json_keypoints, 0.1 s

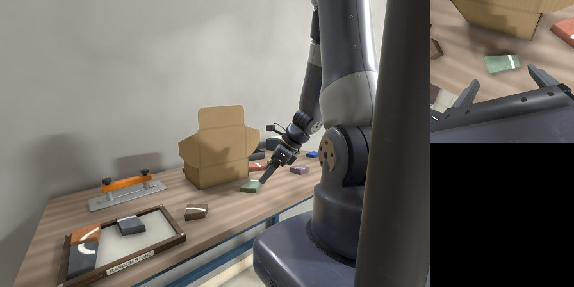R 383 -49 63, 42 37 -83, 67 -74 0, 110. Base. Camera -143 374 322, 89 -40 -21, -41 -91 -5
{"arm": {"points": [333.1, -93.4, 161.9, 340.1, -0.3, 62.5, 426.9, -96.8, 62.8]}, "base": [0.0, 0.0, 0.000]}

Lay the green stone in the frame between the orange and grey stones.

{"arm": {"points": [338.5, -89.5, 151.7, 345.5, 3.6, 52.2, 432.3, -92.9, 52.6]}}
